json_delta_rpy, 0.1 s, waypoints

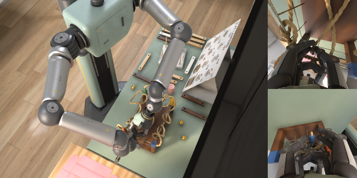R 487 -275 85, -26 41 -88, -94 -30 14, 26, tips 0 -23 145, 23 24 147, 0 21 146, -23 -21 97. L 478 -236 93, -15 -47 -87, 93 24 -29, 4, tips 0 12 146, 23 -1 142, 0 -9 146, -23 22 97. Base. Camera 928 -590 1442, -40 34 -85, 72 69 -6

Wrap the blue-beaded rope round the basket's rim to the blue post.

{"right": {"position": {"x": -1.4, "y": 2.9, "z": -1.2}, "rotation": {"roll": 0.0, "pitch": -0.2, "yaw": 0.2}, "thumb": {"thumb_x": 0.0, "thumb_y": -0.2, "thumb_z": 0.3}, "index": {"index_x": 0.0, "index_y": 0.2, "index_z": -0.7}, "middle": {"middle_x": 0.0, "middle_y": 1.4, "middle_z": 0.4}, "ring": {"ring_x": 0.0, "ring_y": 0.0, "ring_z": 0.7}}, "left": {"position": {"x": -1.0, "y": -0.2, "z": 0.2}, "grip": 0.00, "thumb": {"thumb_x": 0.0, "thumb_y": -2.0, "thumb_z": -1.2}, "index": {"index_x": 0.0, "index_y": 0.3, "index_z": -0.4}, "middle": {"middle_x": 0.0, "middle_y": 5.0, "middle_z": -2.5}, "ring": {"ring_x": 0.0, "ring_y": 0.1, "ring_z": 1.1}}, "base": {"forward": -0.2, "left": 0.2, "turn_left": 0.1}}
